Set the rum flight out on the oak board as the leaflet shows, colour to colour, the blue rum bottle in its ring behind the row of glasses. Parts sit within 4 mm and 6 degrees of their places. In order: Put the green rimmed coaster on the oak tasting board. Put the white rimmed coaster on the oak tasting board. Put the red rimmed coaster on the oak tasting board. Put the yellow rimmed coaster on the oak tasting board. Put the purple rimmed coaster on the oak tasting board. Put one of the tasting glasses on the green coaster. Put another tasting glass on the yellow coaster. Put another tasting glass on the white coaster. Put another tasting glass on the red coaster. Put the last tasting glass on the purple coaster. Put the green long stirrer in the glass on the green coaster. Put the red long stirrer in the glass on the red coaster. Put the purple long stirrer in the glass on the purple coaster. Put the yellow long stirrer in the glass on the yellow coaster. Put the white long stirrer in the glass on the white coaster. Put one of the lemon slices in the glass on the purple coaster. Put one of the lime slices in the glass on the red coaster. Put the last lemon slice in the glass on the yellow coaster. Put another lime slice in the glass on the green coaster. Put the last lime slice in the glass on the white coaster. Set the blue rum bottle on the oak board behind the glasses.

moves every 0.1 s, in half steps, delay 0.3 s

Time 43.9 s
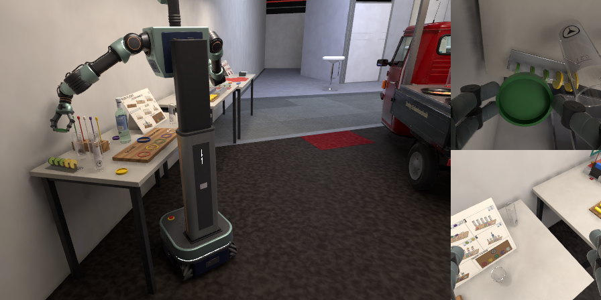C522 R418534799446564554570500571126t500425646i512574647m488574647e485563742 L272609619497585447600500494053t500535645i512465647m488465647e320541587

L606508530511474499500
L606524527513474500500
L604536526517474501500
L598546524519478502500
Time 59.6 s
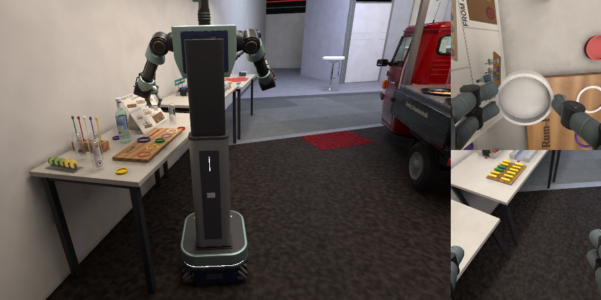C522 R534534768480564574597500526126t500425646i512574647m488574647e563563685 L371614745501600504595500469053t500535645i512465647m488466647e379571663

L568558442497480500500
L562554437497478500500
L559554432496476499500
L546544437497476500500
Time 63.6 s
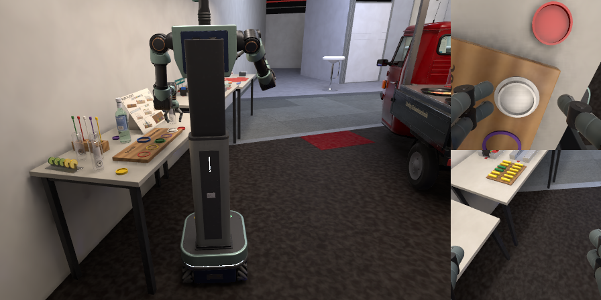C522 R534534768480564574597500526126t500425646i512574647m488574647e563563685 L406632730500600499600500503067t500542646i512458647m488458647e409583653

L515540545
L509538527
L506530512
L502518504
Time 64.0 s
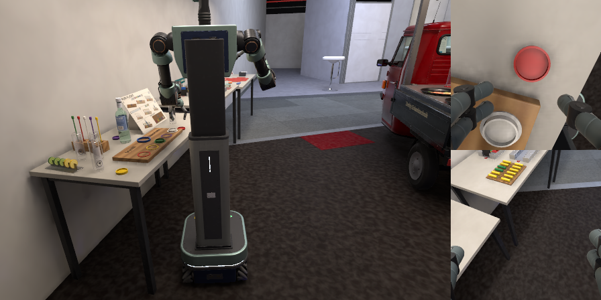C522 R535534768480564574597500526126t500425646i512574647m488574647e563563685 L411637744500600499600500503067t500542646i512458647m488458647e413579666

L500506500
hold
hold
L498512496
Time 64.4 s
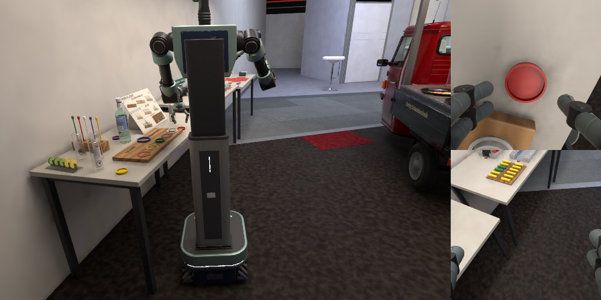C522 R534534768480564574597500526126t500425646i512574647m488574647e563563685 L412643747500600500600500503067t500542646i512458647m488458647e414578668

L498526496
L498538496
L498542499
L498536499
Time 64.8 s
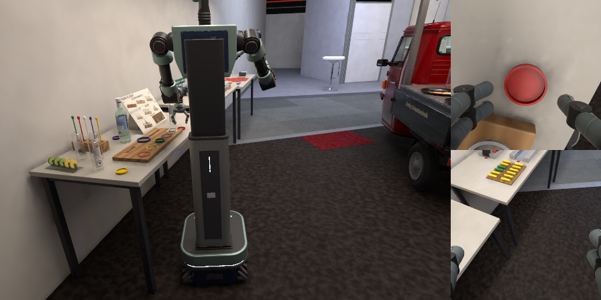C522 R535534768480564574597500526126t500425646i512574647m488574647e563563685 L412646747500600500600500503067t500542646i512458647m488458647e414578668

L498522499t500496500i500504500m500504500
L500512497t500495500i500505500m500505500
hold
Lt500495500i500505500m500505500
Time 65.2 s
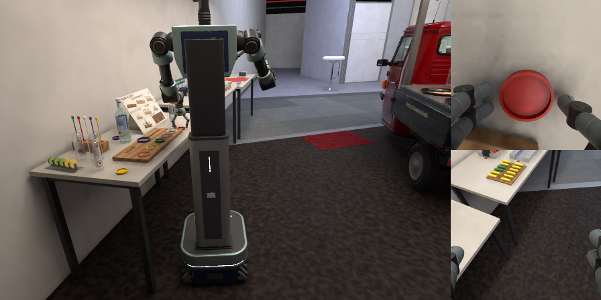C522 R534534768480564574597500526126t500425646i512574647m488574647e563563685 L412653747500600500600500503066t500542646i512459647m488458647e414577669

Lt500495500i500505500m500505500
Lt500495500i500505500m500505500
Lt500498500i500501500m500501500
Lt500494498i500504499m500504499
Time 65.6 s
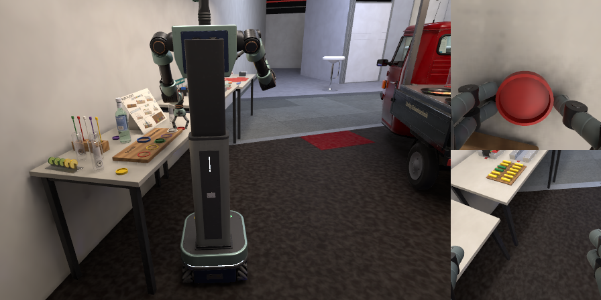C522 R534534768480564574597500526126t500425646i512574647m488574647e563563685 L412654747500600500600500503055t500536646i512465647m488464647e414577669

Lt500489498i500507499m500507499
L498496499t500488497i500509498m500509498
L498482499t500488498i500509499m500510499
L497466498i500510499
L493450487
L483436474
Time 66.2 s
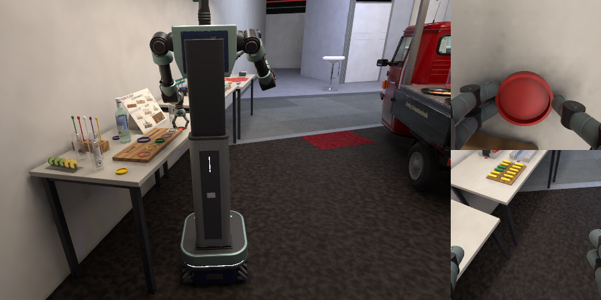C522 R534534768480564574597500526126t500425646i512574647m488574647e563563685 L412654747500600500600500503053t500535645i512465647m488464647e414578669

L469432455
L456436440
L448450427
L444462418
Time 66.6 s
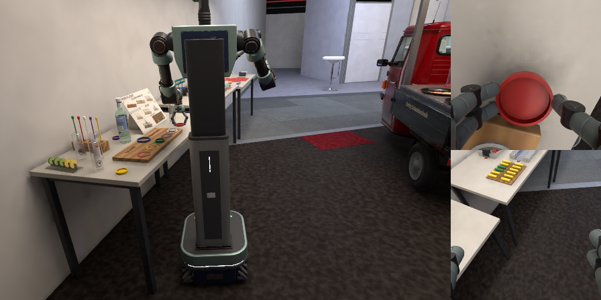C522 R535534768480564574597500526126t500425646i512574647m488574647e563563685 L409642744500600500600500503053t500535645i512465647m488465647e411580662

L451474423
L460482438
L471488452
L483492469
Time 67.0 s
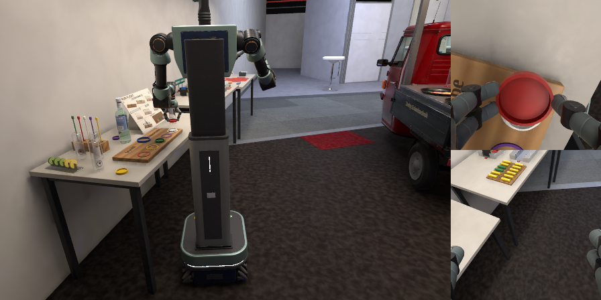C522 R534534768480564574597500526126t500425646i512574647m488574647e563563685 L398632728500600501600500503053t500535645i512465647m488465647e398582647

L492496484
hold
hold
hold
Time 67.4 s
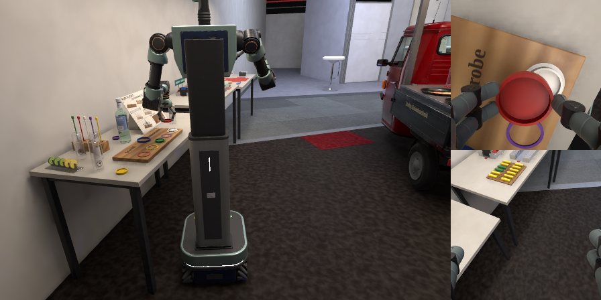C522 R534534768480564574597500526126t500425646i512574647m488574647e563563685 L393630719500600500600500503053t500535645i512465647m488465647e391581640

B501499504
B502497511
L498498499 B504495519
B505494527
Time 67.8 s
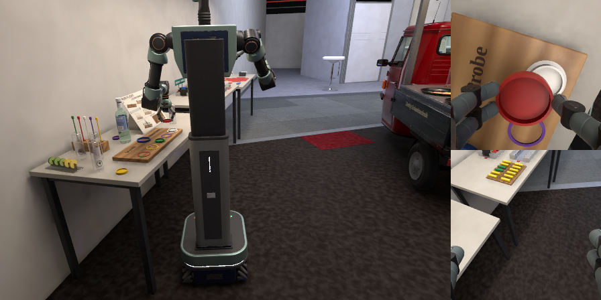C522 R534534768480564574597500526126t500425646i512574647m488574647e563563686 L393630719500600500600500503053t500535645i512465647m488465647e391581640

B507492535
B508490542
B509489548
B511488554
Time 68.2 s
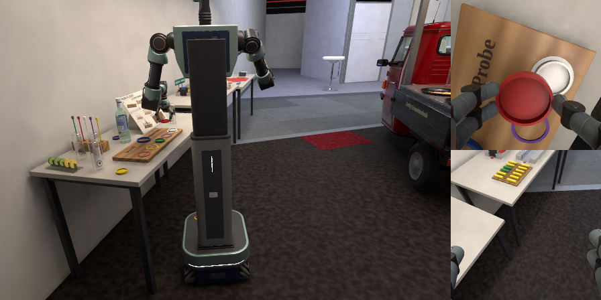C522 R527534774475564573595500532126t500425646i512574647m488574647e560563695 L388630715500600500600500510053t500535645i512465647m488465647e392581636

B512487560
B513486565
B514484572
B515483574
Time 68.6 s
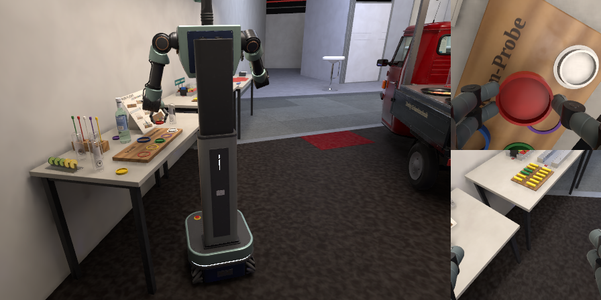C522 R508534784465564568589500546126t500425646i512574647m488574647e552563713 L380630706500600500597500525053t500535645i512465647m488465647e396581627

B515482577
B516482580
B517482583
B517482584
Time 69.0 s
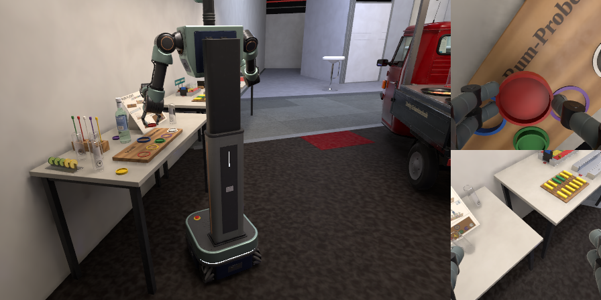C522 R478534795451564559577500564126t500425646i512574647m488574647e537563735 L370630690500600500589500545053t500535645i512465647m488465647e403581617

B517482583
B517481583
B516482580
B516483579
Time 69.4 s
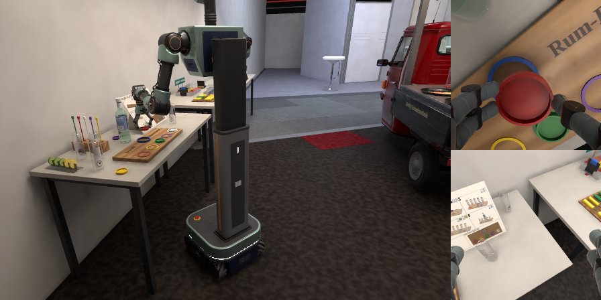C522 R442534798438564545558500581126t500425646i512574647m488574647e513563755 L364630670500600500575500566053t500535645i512465647m488465647e414581607

B516483578
B515483574
B513485568
B513486565
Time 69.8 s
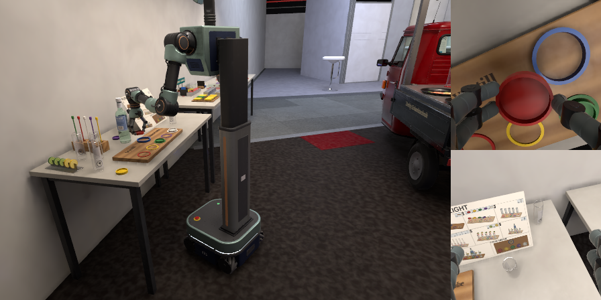C522 R407534793429564528537500593126t500425646i512574647m488574647e487563768 L362630649500600500557500582053t500535645i512465647m488465647e426581600

B512487559
B510488553
B508489546
B507491539
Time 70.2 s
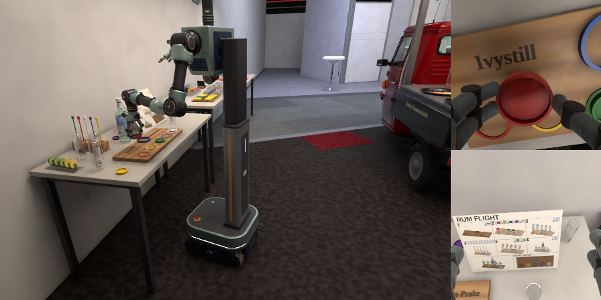C522 R380534782425564513517500599126t500425646i512574647m488574647e464563774 L365630633500600500539500592053t500535645i512465647m488465647e437581598

B506493532
B505494524
B503496515
B502498508
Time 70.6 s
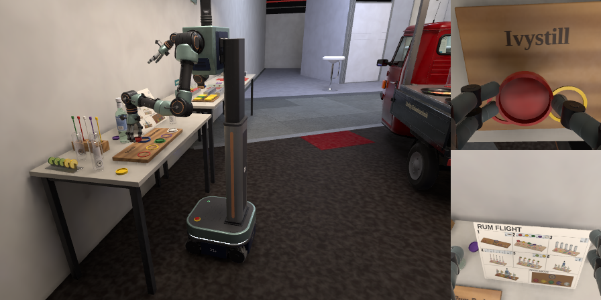C522 R363534772423564503504500600126t500425646i512574647m488574647e449563775 L369630622500600500526500596053t500535645i512465647m488465647e444581597

hold
hold
L504500498
L512504494
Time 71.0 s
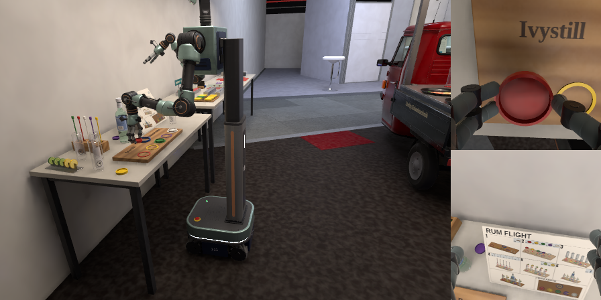C522 R358534768423564500500500600126t500425646i512574647m488574647e446563775 L370630619500600500522500597053t500535645i512465647m488465647e446581597

L520512490
L531522483
L537530478
L536538480
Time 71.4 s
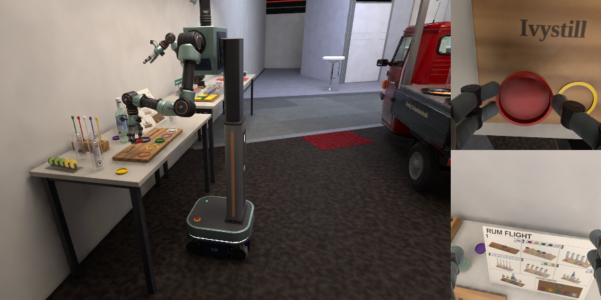C522 R359534768423564500500500600126t500425646i512574647m488574647e446563775 L371631618500600500522500597053t500535645i512465647m488465647e448581596

L528542484
L515532491
L508524496
L503512500
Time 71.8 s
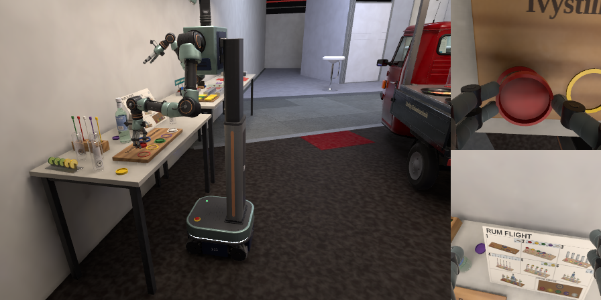C522 R359534768423564500500500600126t500425646i512574647m488574647e446563775 L378638614500600500522500597053t500535645i512465647m488465647e455580591

hold
hold
hold
L502504497499500502500
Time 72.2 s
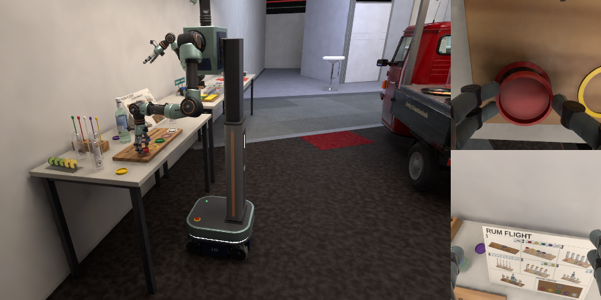C522 R358534768423564500500500600126t500425646i512574647m488574647e446563775 L379643613500600500522500597053t500535645i512465647m488465647e456580592

L502512494
L502514497
L501510498
L500508500
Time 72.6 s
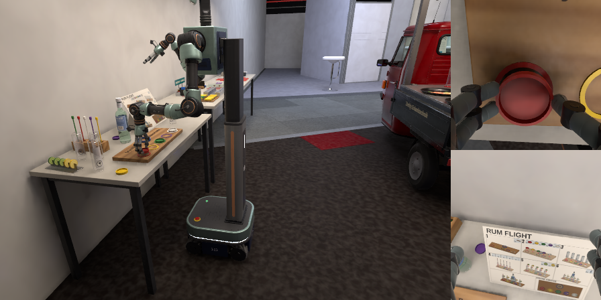C522 R359534768423564500500500600126t500425646i512574647m488574647e446563775 L379644613500600499522501597053t500535645i512465647m488465647e456580592

L502506501t500492499i500507499m500507499
L503504500t500497500i500502500m500502500
Lt500501500i500499500m500499500
Lt500502500i500498500m500497500
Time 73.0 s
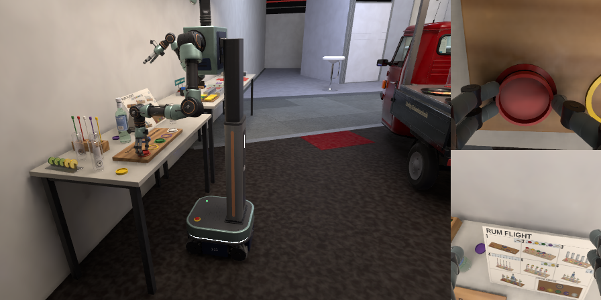C522 R359534768423564500500500600126t500425646i512574647m488574647e446563775 L379647613500600500523501597053t500535645i512465647m488465647e456580593

Lt500503500i500496500m500496500
Lt500504500i500495500m500495500
L501500498t500504500i500495500
Lm500498500
Li500499500
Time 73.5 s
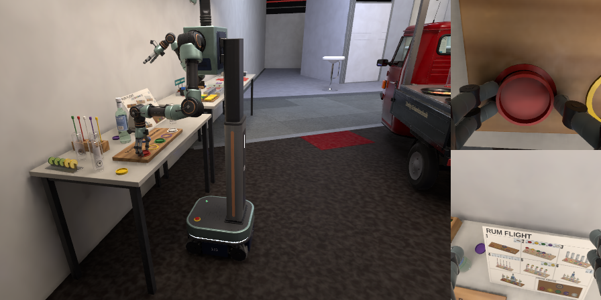C522 R359534768423564500500500600126t500425646i512574647m488574647e446563775 L379647613499600499522501597058t500538646i512463647m488462647e456580593

hold
L502500501
Lt500495500i500505500m500505500
hold
L501496498t500495500i500505500
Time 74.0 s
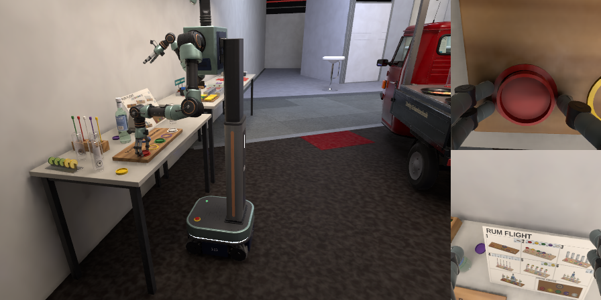C522 R359534768423564500500500600126t500425646i512574647m488574647e446563775 L379647613499600499522501597065t500541646i512459647m488459647e456580593

Lt500495500i500505500m500505500
Lt500495500i500505500m500505500
Lt500498500i500502500m500501500
Lt500495499i500505499m500505499
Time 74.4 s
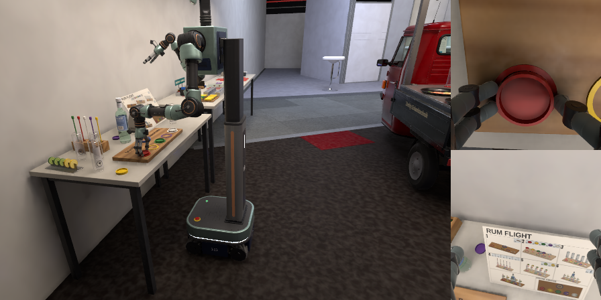C522 R359534768423564500500500600126t500425646i512574647m488574647e446563775 L379647613499600499522501597056t500537646i512464647m488463647e456580593

Lt500490498i500508499m500508499
Lt500489497i500509498m500509498
L502492501t500488497i500511498m500511498
L502480501t500489498
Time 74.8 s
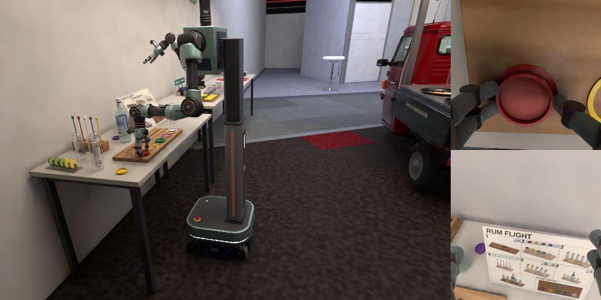C522 R359534768423564500500500600126t500425646i512574647m488574647e446563775 L379647612499600499522501597054t500535646i512464647m488464647e456580593

L503474502
L502480504
L502490504501500498500
L500496503
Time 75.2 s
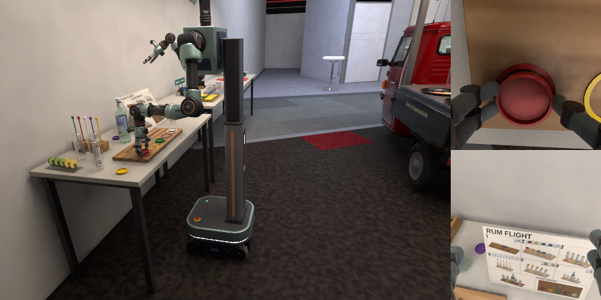C522 R359534768423564500500500600126t500425646i512574647m488574647e446563775 L379644613499600499522501597053t500535645i512465647m488464647e456580592

hold
hold
hold
L502500497498500503500
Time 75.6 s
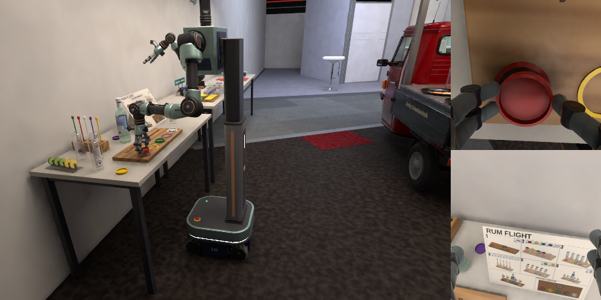C522 R359534768423564500500500600126t500425646i512574647m488574647e446563775 L379643614500600500522500597053t500535645i512465647m488465646e456580592

L502504497493500505500
L502508497493500505500
L502508497496500505500
L502510497498500503500
L501510498
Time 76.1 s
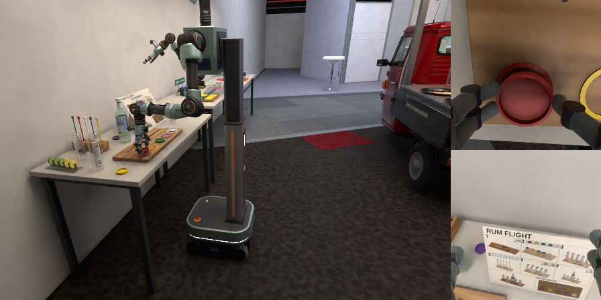C522 R359534768423564500500500600126t500425646i512574647m488574647e446563775 L379644613498600497522503597053t500535645i512465647m488465646e457581594

L503510500
L503508500
L503504500
hold
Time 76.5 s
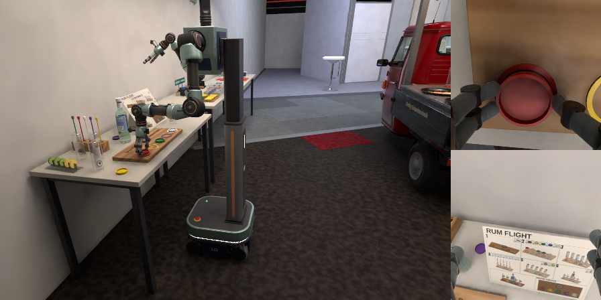C522 R359534768423564500500500600126t500425646i512574647m488574647e446563775 L379646613496600496522505597053t500535645i512465647m488465646e458581595

hold
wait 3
L503502500
hold
hold
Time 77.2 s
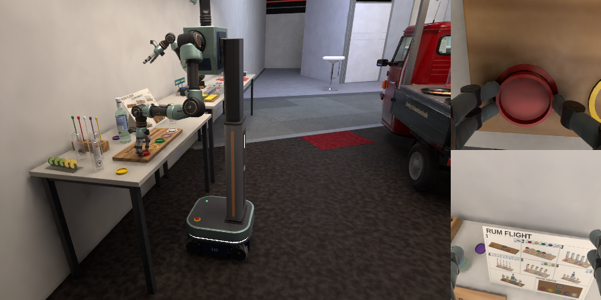C522 R359534768423564500500500600126t500425646i512574647m488574647e446563775 L380647613496600496522505597053t500535645i512465647m488465646e458581595

Lt500491498i500507499m500507499
Lt500497500i500502500m500503500
Lt500501500i500499500m500499500
Lt500502500i500498500m500498500
Lt500504500i500497500m500497500
Lt500505500i500496500m500496500
Lt500507501i500496500m500496500
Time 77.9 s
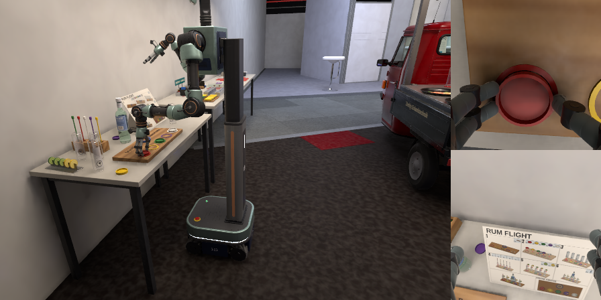C522 R359534768423564500500500600126t500425646i512574647m488574647e446563775 L379647613496600496522505597055t500535645i512463647m488462647e458581595

Lt500508501i500498500m500498500
hold
Lt500505500m500501500
hold
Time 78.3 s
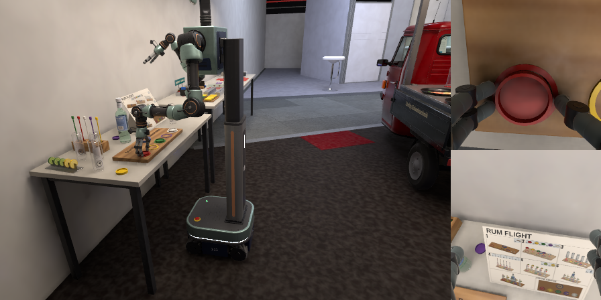C522 R359534768423564500500500600126t500425646i512574647m488574647e446563775 L380647613496600496522505597064t500540646i512460647m488459647e458581595

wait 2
L503486500
L502470497t500502500i500499500m500499500
L499458489502500501500t500499500
L493452477503500500500t500498500
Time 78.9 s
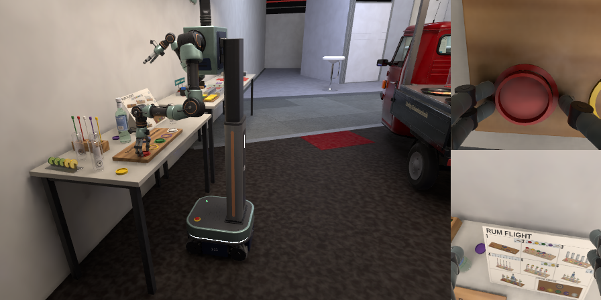C522 R359534768423564500500500600126t500425646i512574647m488574647e446563775 L380647613496600496522505597067t500544645i512460647m488459647e458581594

L486446459504500498500
L477442442504500498500
L471452424504500498500
L467464413504500498500
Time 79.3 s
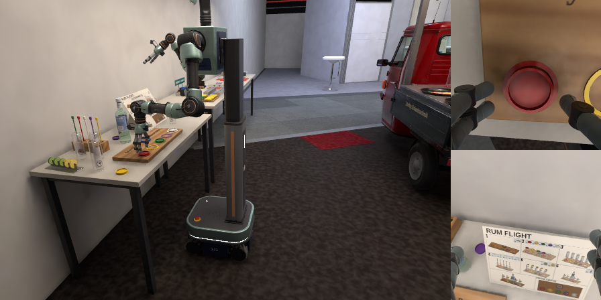C522 R359534768423564500500500600126t500425646i512574647m488574647e446563775 L378638609496600497522504597068t500544646i512459647m488459647e455577584

L465484409502500497500
L462500409
L464520413501500498500
L469534420
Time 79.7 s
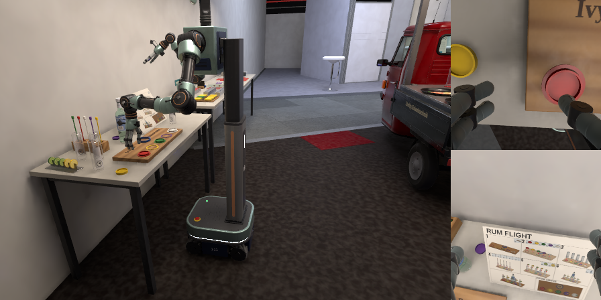C522 R359534768423564500500500600126t500425646i512574647m488574647e446563775 L372629592498600500522501597067t500543646i512459647m488459647e447563564

L475546437
L483548456
L493540477
L499526489497500500500
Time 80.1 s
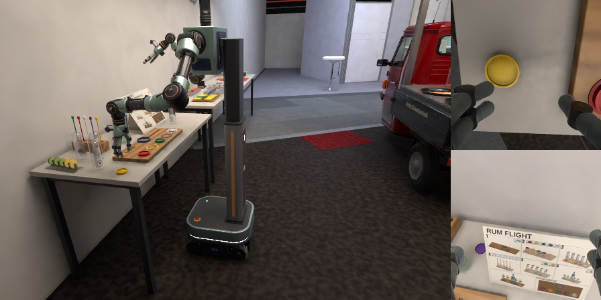C522 R359534768423564500500500600126t500425646i512574647m488574647e446563775 L364635574500600501522499597067t500543646i512459647m488459647e441560563

L502512497
L502502501
hold
hold
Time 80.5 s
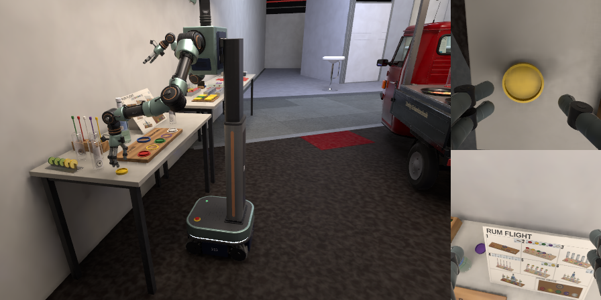C522 R359534768423564500500500600126t500425646i512574647m488574647e446563775 L362643569500600500522500597067t500543646i512459647m488459647e439563566

L503498500
hold
hold
L504496501
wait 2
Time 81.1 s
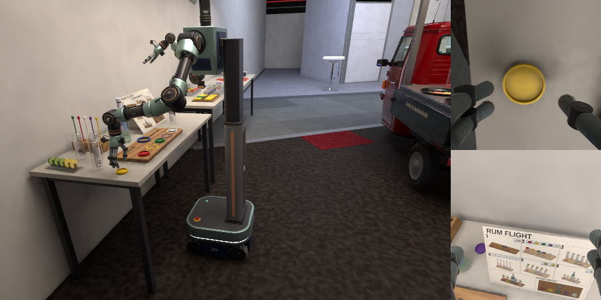C522 R359534768423564500500500600126t500425646i512574647m488574647e446563775 L362643569500600500522500597067t500543646i512459647m488459647e439563566

hold
L501512498
L501526496
L501536496
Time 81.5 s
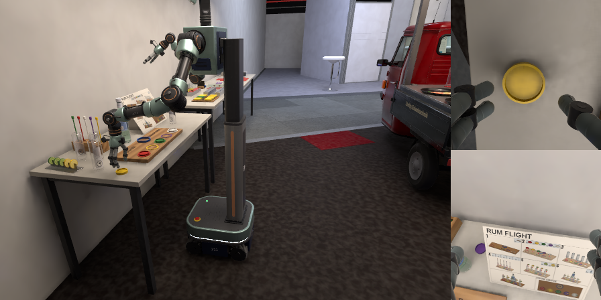C522 R359534768423564500500500600126t500425646i512574647m488574647e446563775 L362643569500600500522500597067t500543646i512459647m488459647e439563566

L501542498
L502534501
L502522501t500496500i500504500m500504500
L503512500t500495500i500505500m500505500
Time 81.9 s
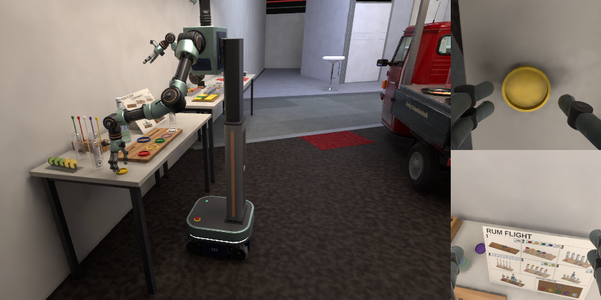C522 R359534768423564500500500600126t500425646i512574647m488574647e446563775 L362651568500600500522500597067t500543646i512459647m488459647e438566570

Lt500495500
Lt500495500i500505500m500505500
Lt500495500i500505500m500505500
Lt500495500i500505500m500505500
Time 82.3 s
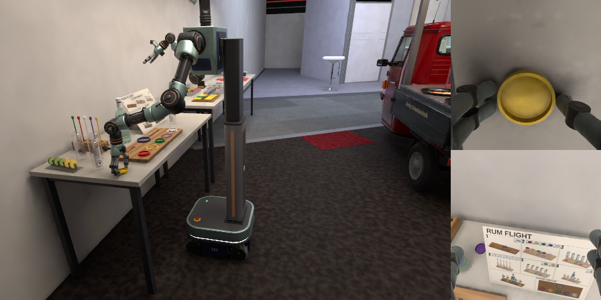C522 R359534768423564500500500600126t500425646i512574647m488574647e446563775 L362654568500600500522500597060t500539646i512463647m488462647e437568572

Lt500501500i500500499m500505500
Lt500497499i500503499m500502499
Lt500492498i500506499m500505499
L502496501t500487498i500509499m500507499
L502482501
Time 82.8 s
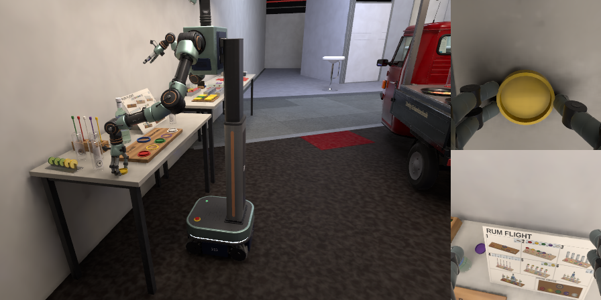C522 R359534768423564500500500600126t500425646i512574647m488574647e446563775 L362654568500600500522500597055t500538646i512465646m488466647e437568572

L505468504t500488498i500509499m500508499
L509458517i500510499m500509499
L517456534
L522450556
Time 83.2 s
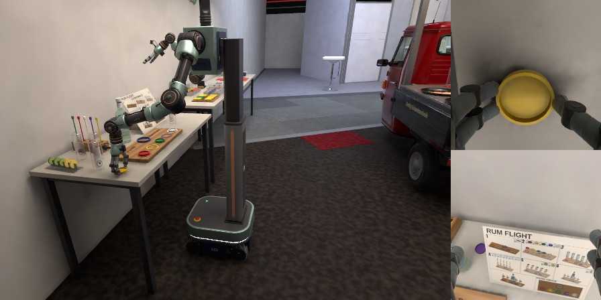C522 R358534768423564500500500600126t500425646i512574647m488574647e446563775 L362651569500600500522500597053t500535645i512465646m488466647e438566571

L528444575
L530444585
L532448589
L533454591
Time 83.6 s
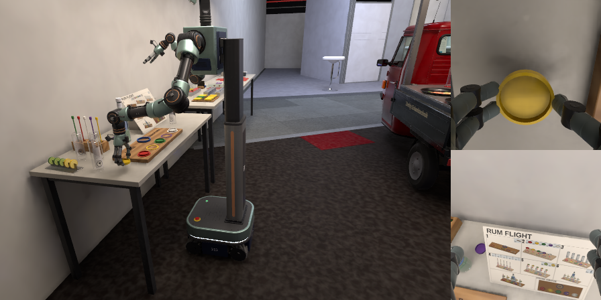C522 R359534768423564500500500600126t500425646i512574647m488574647e446563775 L366640580499600500522501597053t500535645i512465647m488466647e444565568

L533460594
L533468597
L534478600
L533490604
